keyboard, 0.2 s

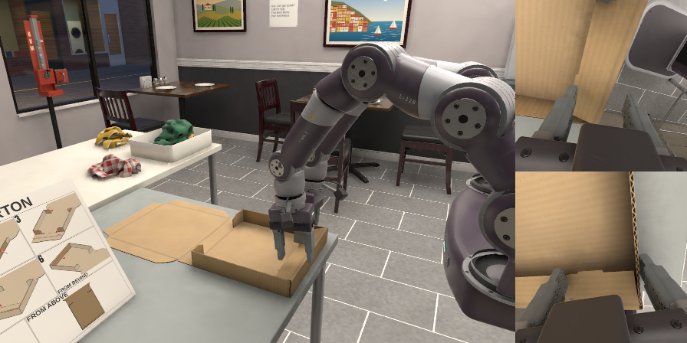R 128 523 891, -9 98 -16, 45 18 87, 92. L 84 489 737, 11 99 -6, 93 -12 -35, 59. Base. Camera 1344, 0 36 93, 100 1 0

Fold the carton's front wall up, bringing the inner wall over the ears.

R> x1 L> d1 f10 e4 l1 x3
